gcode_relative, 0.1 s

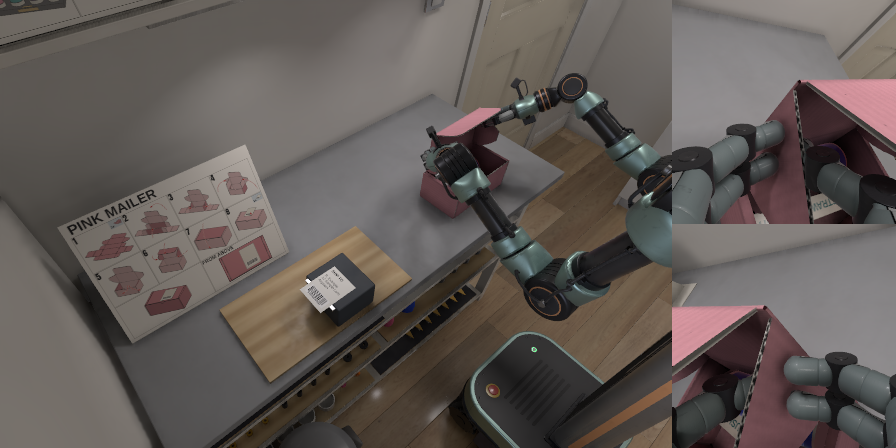R 602 -92 167, 58 60 -54, 40 -80 -45, 5, tips 0 -13 132, 12 8 130, -12 9 130. L 589 111 178, 60 -58 -55, -38 -82 44, 3, tips 0 11 146, 12 -8 147, -12 -10 147. Base. Camera 69 872 913, 51 -41 -76, -62 -78 0

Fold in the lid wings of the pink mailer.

T1 G91 G1 X-5.9 Y-0.3 Z-2.1 A0.1 B-4.6 C0.3 S0.0
T2 G91 G1 X-6.4 Y-0.5 Z-3.4 A0.1 B-4.7 C-0.4 S0.0
